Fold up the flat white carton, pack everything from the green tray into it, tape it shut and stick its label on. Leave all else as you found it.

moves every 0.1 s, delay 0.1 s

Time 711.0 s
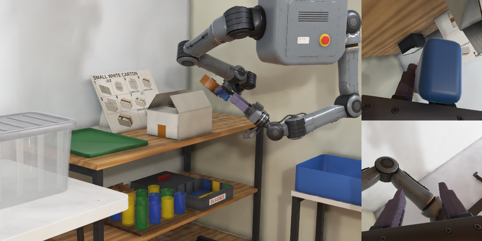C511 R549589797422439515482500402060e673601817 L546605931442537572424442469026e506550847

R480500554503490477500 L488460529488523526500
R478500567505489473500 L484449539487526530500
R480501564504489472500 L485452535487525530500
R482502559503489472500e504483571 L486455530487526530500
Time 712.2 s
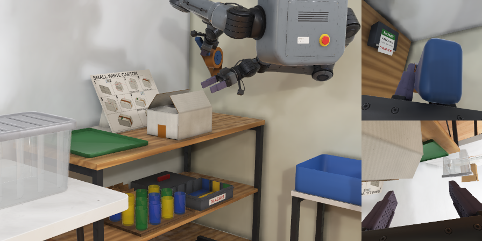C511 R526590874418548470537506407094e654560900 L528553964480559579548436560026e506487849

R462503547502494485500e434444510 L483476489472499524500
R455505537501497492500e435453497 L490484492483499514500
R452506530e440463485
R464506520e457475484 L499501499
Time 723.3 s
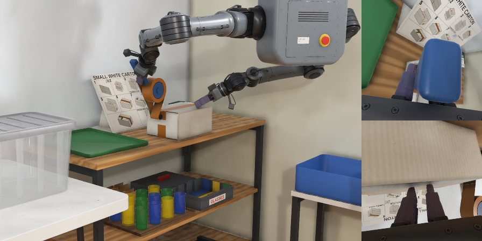C511 R519609892416552516485506401029e654564897 L455574844483562577549438561026e493522721

R514478553520496499500 L489455533502499499500e475494526
R514480554521496500500 L491465547499500502500e464492542
R514481553521495500500 L494472554497500503500e461491553
R514481554521496500500 L494474555497500503500
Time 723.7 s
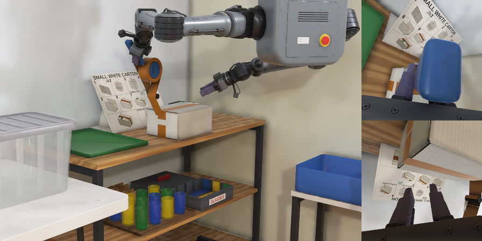C511 R526599914415546525492535407030e662553904 L451556860482562576550439561026e479519738

R514480553520496500500 L493474554497500503500
R514481551520496500500e511480508 L493475553497500503500
R510485538515497500500 L496481540
R505493517507499500500 L499491517
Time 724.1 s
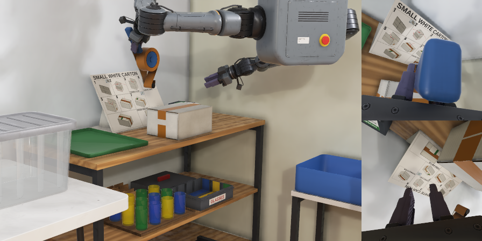C511 R532590937413537533497562421030e666545907 L448545883479566573553445565026e469514762

L499498500500500500500
hold
R499500501
hold
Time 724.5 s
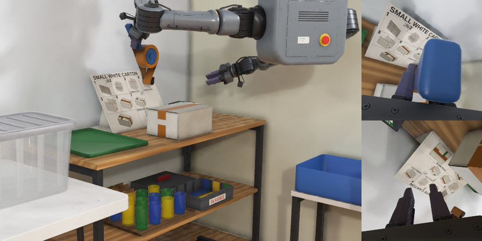C511 R532589939413536533497564423030e666545907 L448544885479566572553446565026e469514763

hold
L500500500
R499500500 L499500500
hold
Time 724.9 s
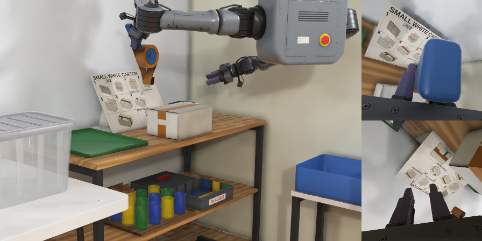C511 R532589939413536533497564423030e666546907 L448545885479566572553446565026e469514763

hold
hold
B500500501
B501502508
B503505521
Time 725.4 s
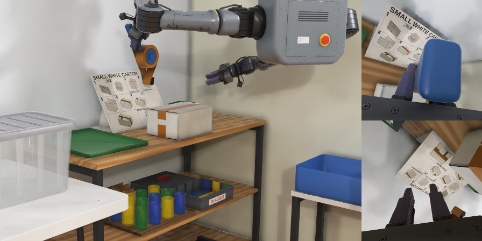C511 R532590939413536533498564423030e665546908 L447545884479566572553446565026e469514761

R498500499 B504509536
B505513548
L499499499501500499500 B506516558
B506518566
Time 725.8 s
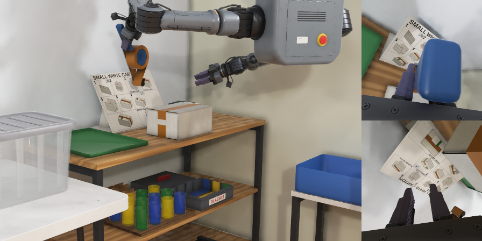C511 R510590928409536522507564423030e643546914 L433545864470566569544446571026e469514742

B506518570
B507519572
B507519571
B507518567
